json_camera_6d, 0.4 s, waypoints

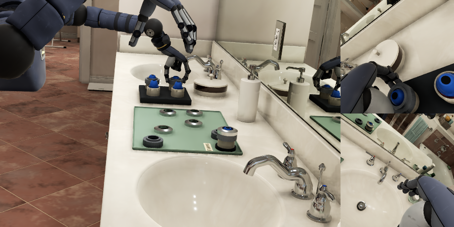R -19 -148 1026, -8 95 29, 100 8 2, 96, tips 15 -12 123, 21 106 124, 4 106 125, -13 107 122, -28 104 102. L 22 -134 1915, -9 95 29, -94 2 -35, 50, tips 16 -14 124, 24 -79 125, 6 -79 125, -10 -40 60, -20 -39 54. Base. Camera 497, 8 -95 -29
{"right": {"position": [-0.019, -0.148, 1.026], "rotation": [0.006, -0.293, 0.956, 0.997, 0.079, 0.018], "gripper": 0.096, "thumb": [0.015, -0.012, 0.123], "index": [0.021, 0.106, 0.124], "middle": [0.004, 0.106, 0.125], "ring": [-0.013, 0.107, 0.122], "little": [-0.028, 0.104, 0.102]}, "left": {"position": [0.022, -0.134, 1.915], "rotation": [0.341, 0.306, -0.889, -0.936, 0.024, -0.350], "gripper": 0.050, "thumb": [0.016, -0.014, 0.124], "index": [0.024, -0.079, 0.125], "middle": [0.006, -0.079, 0.125], "ring": [-0.010, -0.040, 0.060], "little": [-0.020, -0.039, 0.054]}, "base": [0.000, 0.000, 0.000]}

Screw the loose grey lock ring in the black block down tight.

{"right": {"position": [-0.019, -0.147, 1.026], "rotation": [0.006, -0.293, 0.956, 0.997, 0.080, 0.018], "gripper": 0.096, "thumb": [0.015, -0.012, 0.123], "index": [0.021, 0.106, 0.124], "middle": [0.004, 0.106, 0.125], "ring": [-0.013, 0.107, 0.122], "little": [-0.028, 0.104, 0.102]}, "left": {"position": [0.022, -0.134, 1.914], "rotation": [-0.284, 0.259, -0.923, -0.956, -0.152, 0.251], "gripper": 0.035, "thumb": [0.016, -0.029, 0.122], "index": [0.023, -0.071, 0.124], "middle": [0.007, -0.071, 0.123], "ring": [-0.010, -0.041, 0.057], "little": [-0.021, -0.040, 0.051]}, "base": [0.000, 0.000, 0.000]}
